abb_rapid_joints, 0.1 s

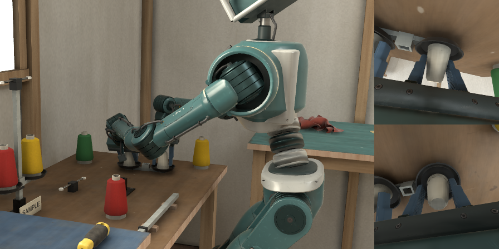R joints 39 43 -57 114 -124 98 139, 385 -183 36, 0 1 -100, -99 -14 0, 48. L joints 52 -2 -64 59 72 -54 139, 507 -172 42, 6 -69 -72, 100 9 0, 38. Torso joints 355. Base. Camera -166 1551 550, 25 -95 -20, -96 -27 4
T_ROB_R: MoveAbsJ [39.5,42.8,-56.8,113.6,-124.1,97.9,139.4], vmax, fine, tool0;
T_ROB_R: g_MoveTo 47.9;
T_ROB_L: MoveAbsJ [52.0,-2.0,-63.9,59.4,71.8,-54.5,138.6], vmax, fine, tool0;
T_ROB_L: g_MoveTo 37.8;
Set_torso [354.6];
Set_base [0.0,0.0,0.0];

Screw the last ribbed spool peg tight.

T_ROB_R: MoveAbsJ [40.0,43.0,-57.5,113.6,-123.8,97.5,136.0], vmax, fine, tool0;
T_ROB_R: g_MoveTo 54.9;
T_ROB_L: MoveAbsJ [52.1,-2.0,-63.9,59.3,71.9,-54.6,138.6], vmax, fine, tool0;
T_ROB_L: g_MoveTo 1.2;
